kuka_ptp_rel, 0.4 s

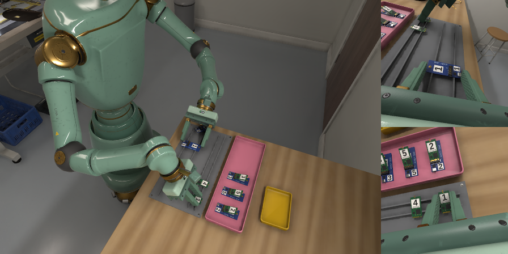R joints 50 40 -24 93 72 -97 -135, 643 -342 21, 52 6 -85, 9 -100 -1, 21. L joints 66 11 -69 80 -104 47 -54, 535 -148 21, 6 -88 -47, -100 -7 0, 69. Torso joints 219. Camera 785 -662 732, -30 60 -74, 89 45 0

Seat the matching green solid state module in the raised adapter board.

R: PTP_REL {A1 0.60, A2 0.27, A3 0.06, A4 0.55, A5 0.82, A6 -0.90, A7 0.71}
R: GRIP(9.9)
L: PTP_REL {A1 0.63, A2 0.24, A3 -0.05, A4 0.98, A5 -0.79, A6 0.11, A7 1.80}
L: GRIP(57.0)
